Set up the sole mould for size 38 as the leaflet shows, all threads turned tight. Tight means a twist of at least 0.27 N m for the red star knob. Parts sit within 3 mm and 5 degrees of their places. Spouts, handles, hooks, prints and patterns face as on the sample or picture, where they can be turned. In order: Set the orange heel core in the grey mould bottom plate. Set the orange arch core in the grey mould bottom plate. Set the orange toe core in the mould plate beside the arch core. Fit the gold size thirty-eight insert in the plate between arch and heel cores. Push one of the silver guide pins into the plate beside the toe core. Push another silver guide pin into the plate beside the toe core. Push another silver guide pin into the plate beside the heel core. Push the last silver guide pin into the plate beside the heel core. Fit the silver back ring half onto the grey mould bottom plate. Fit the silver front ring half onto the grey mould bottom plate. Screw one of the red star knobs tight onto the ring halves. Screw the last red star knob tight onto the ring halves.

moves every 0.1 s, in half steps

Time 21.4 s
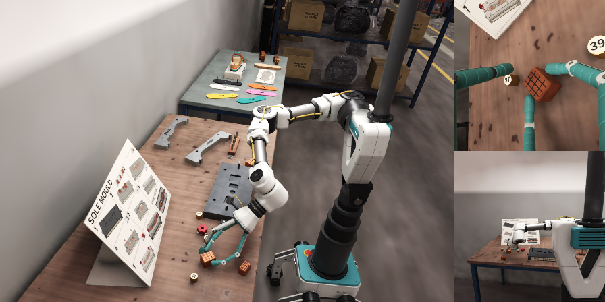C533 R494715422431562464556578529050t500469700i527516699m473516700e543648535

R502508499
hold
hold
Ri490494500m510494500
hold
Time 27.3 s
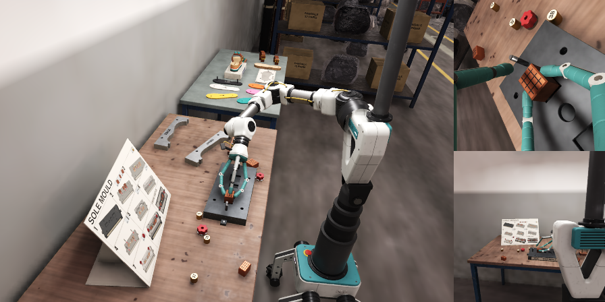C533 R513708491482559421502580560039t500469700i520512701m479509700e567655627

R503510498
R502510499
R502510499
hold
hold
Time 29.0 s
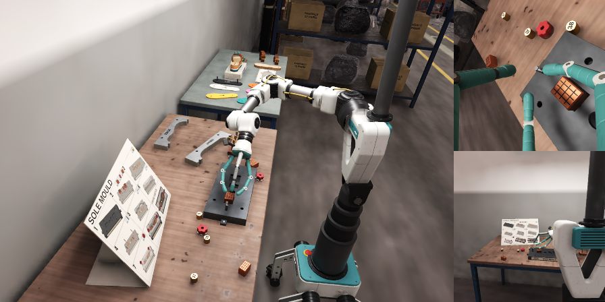C533 R514697482478559423507580560043t500472699i524514700m476513699e561644621

R527496364502522495500
R528504358502524495500
R527510356502524495500i499500500
R524514356502526495500
R524518356500526496500e453538350
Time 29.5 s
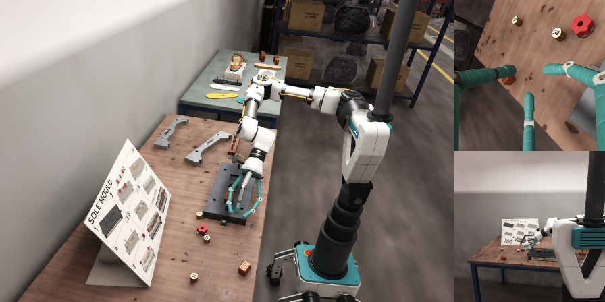C533 R519699453469561428519579558042t500473699i524514700m476513699e545638593

R524522356500526496500e465544343
R525524357500526496500e476546344
R527526364500526496500e489544346
R525524373498522497500e499540356
R519522400499518498500
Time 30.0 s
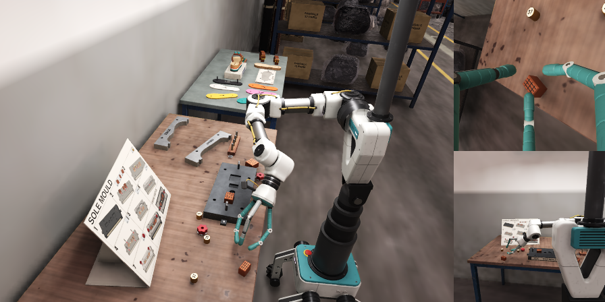C533 R523705424459563434532578554042t500473699i524514700m476513699e540647560

R514520428499514498500
R509512458
hold
hold
hold
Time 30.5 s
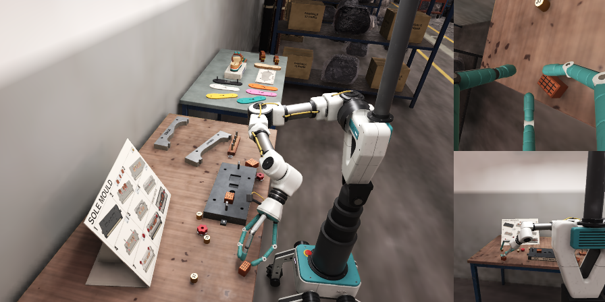C533 R525707415455563436536578551042t500473699i524514700m476513699e541650548

hold
hold
hold
R501498502
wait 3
R502500499
hold
hold
R502508499t500503500i496497499m503499500
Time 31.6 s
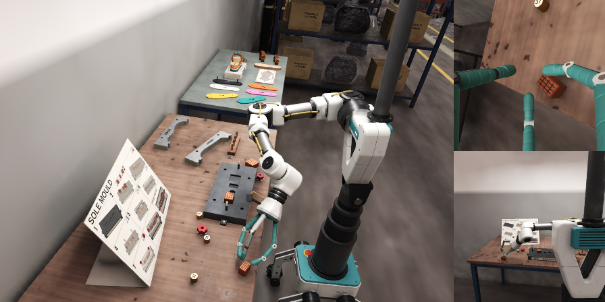C533 R524708415455563436536578551042t500473699i524514700m476513699e541650549

R502518499t500507498i490494497m509495498
R503534498t500501500i500500499m501500500
R503542498i504502501
R503544498
R502534499
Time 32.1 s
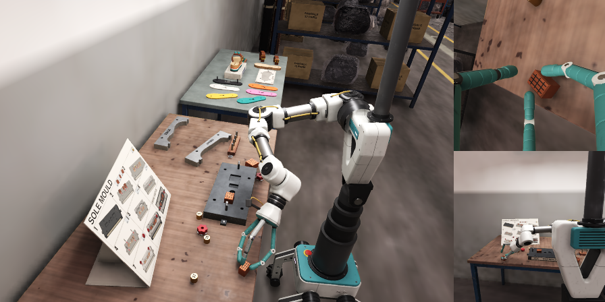C533 R525714415455563436536578551038t500475699i522513699m478513699e542655549

R502520499t500499500
hold
R502502499
hold
hold
Ri491495500m509495500
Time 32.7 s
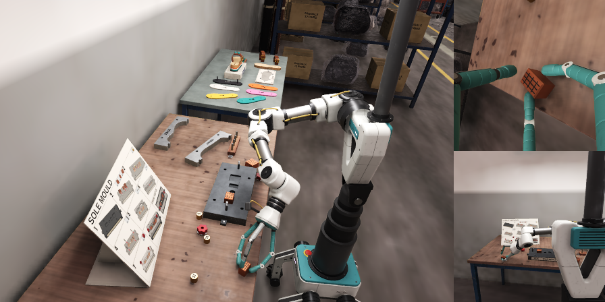C533 R524717415455563436536578551039t500474699i523513700m478513699e542657549

hold
hold
Ri494497499m508495499
Ri490496498m511494498
Ri487495497m514493497
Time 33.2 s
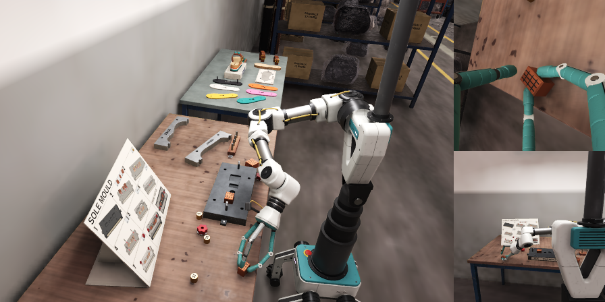C533 R524717415455563436536578551029t500474699i517508701m484508701e542657549

Ri483495496m516494496
Ri480495494m518495494
Ri478495492m519497493
hold
hold
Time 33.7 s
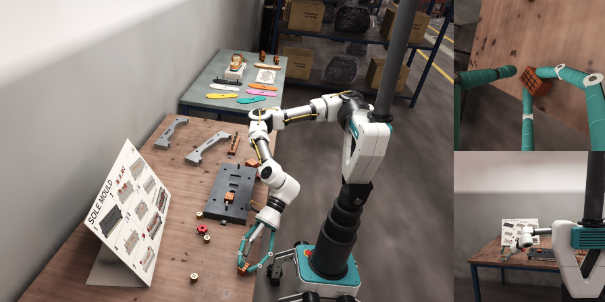C533 R524717415455563436536578551028t500474699i516507700m484507701e542657549

hold
hold
hold
R503496498
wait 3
R503480501e496480500
R502462499e494470501
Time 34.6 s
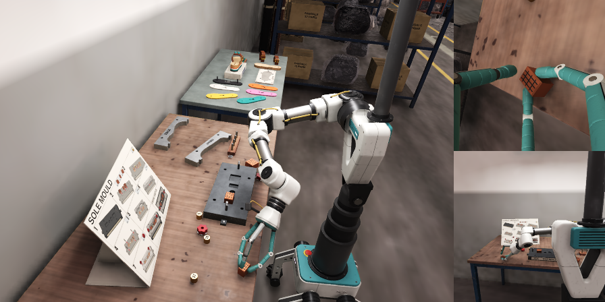C533 R525717415455563436536578551028t500474699i515507700m483507701e542656548

R502444499
R503438501
R503438517500506500500
R501446538500512500500
R501452571500524500500
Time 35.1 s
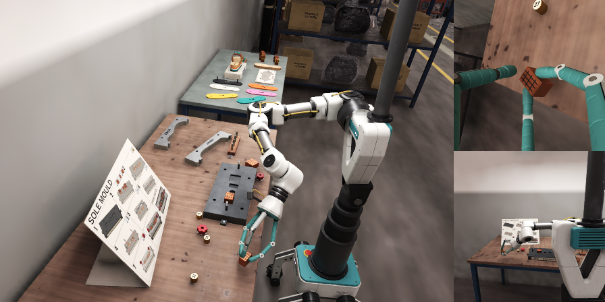C533 R525705418454563438538578550028t500474699i515507700m483507701e541649550

R499460601500536500500e494480551
R500464626500546500500e495478556
R498468639501550502500e496478558
R497472646503552501500e497482557
R496476649503554501500e500484553
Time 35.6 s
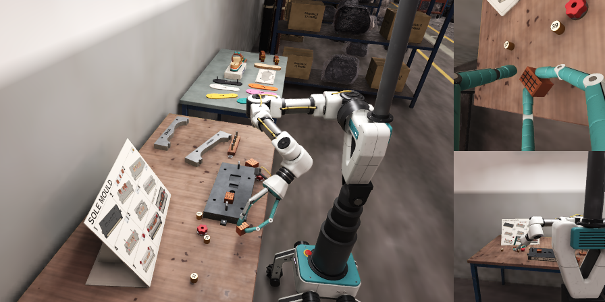C533 R523698444437563454551578537028t500474699i515507700m483507701e540645562

R495478650502554499500e503488554
R495482647500554500500e504490553
R494486648500554500500e504464548
R494490648503554501500e504420539
R493496646503556501500e505394534
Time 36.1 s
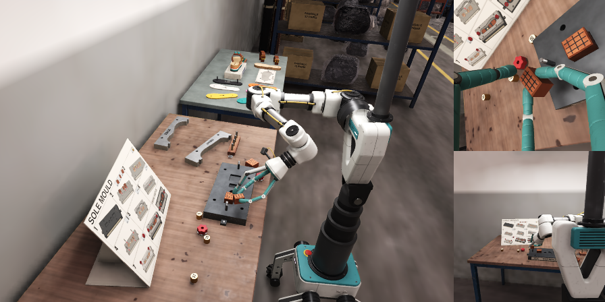C533 R520695478425563481561578515028t500474699i515507700m483507701e540639573

R492502645503556501500e511386528
R491512640502554499500e515402526
R493524630502548499500e515420523
R494544604502538499500e510454513
R496554575502528499500e504492507
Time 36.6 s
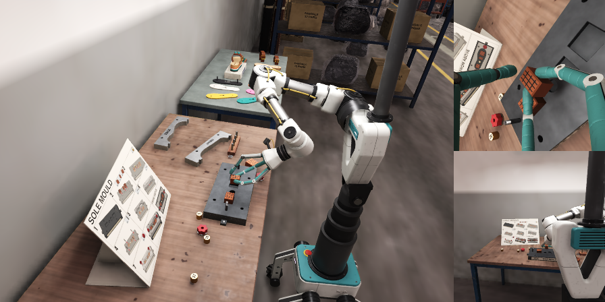C533 R518699508423563509562578493028t500474699i515507700m483507701e543620578

R500544541502518499500e498510501
R501524518
hold
hold
hold
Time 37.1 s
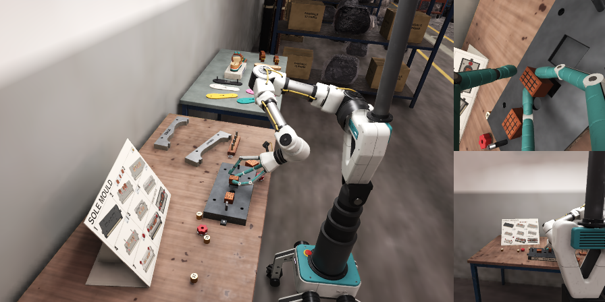C533 R518705514424563515562578488028t500474699i515507700m483507701e542621578

hold
hold
R503496496
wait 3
R503504498499498503500
R503510498498496505500
R504516500497494506500
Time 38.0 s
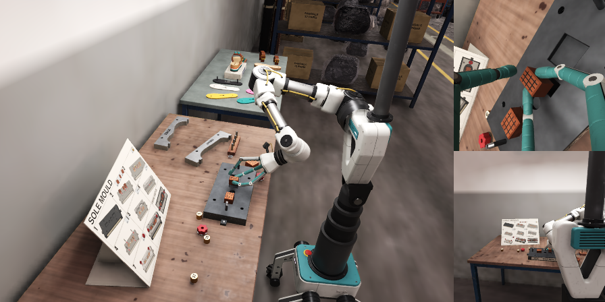C533 R518706514423562514561578488028t500474699i515507700m483507701e542621577

R504516500
R503514501
R502512499
R501510497
R503510496
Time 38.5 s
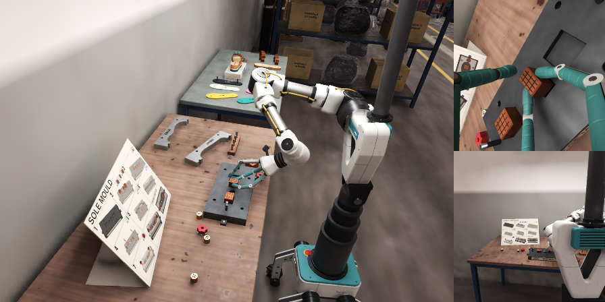C533 R518710514422561512560579489028t500474699i515507700m483507701e542624578

R503510498
R502512499
hold
hold
hold
R501500497
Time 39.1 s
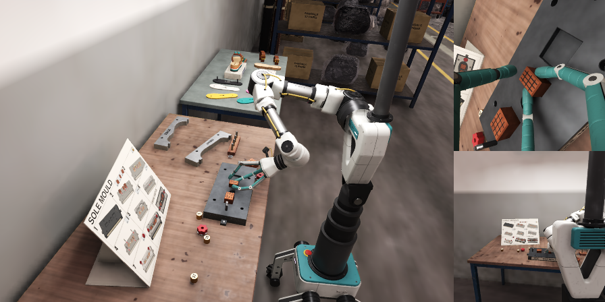C533 R518712514422561512560579488028t500474699i515507700m483507701e542626577

Re501534522
Re503568537
Re506594552
Ri497502500m504502499e511604551
Ri496503499m507503498e515606547
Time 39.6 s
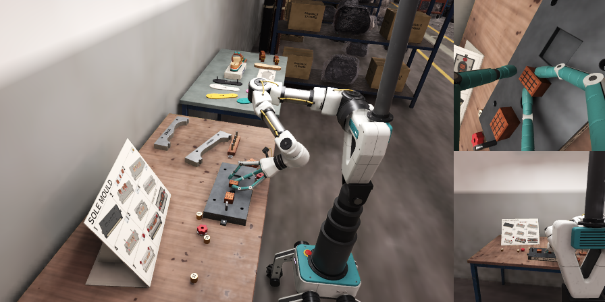C533 R518712514422561512560579488028t500474699i515506700m483506700e542639584

Ri493504499m510504497e521606541
Ri490504498m513504496e525604536
Ri486504497m515503496e529604532
Ri489500497m512499497e530598529
Ri496500499m505500499
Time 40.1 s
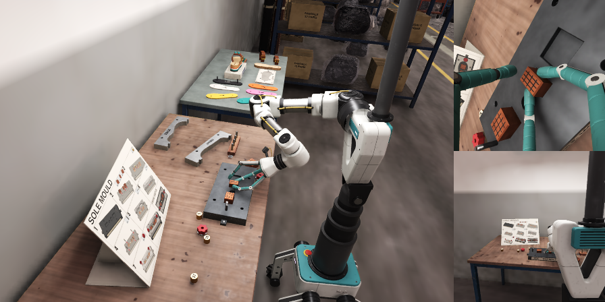C533 R518711514422561512560579488029t500474699i517509700m484509700e547660590

Ri501500500m499500500
Rt500498500i502501500m499501500
Rt500497500i502501500m499502500
Rt500497500i502502500m499502500
Rt500495500i505503500m495504500
